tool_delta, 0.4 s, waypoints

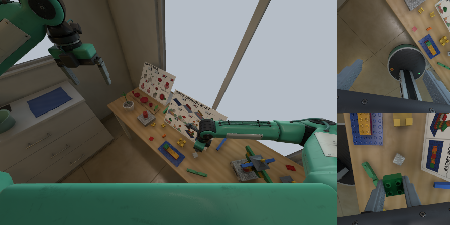R 176 644 267, 1 100 0, 51 0 86, 31. L -286 249 358, 0 100 0, 100 0 0, 110. Base. Camera 827, 0 77 64, 100 0 0

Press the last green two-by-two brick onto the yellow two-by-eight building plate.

R601438583500500522469 L500499500 B500500500
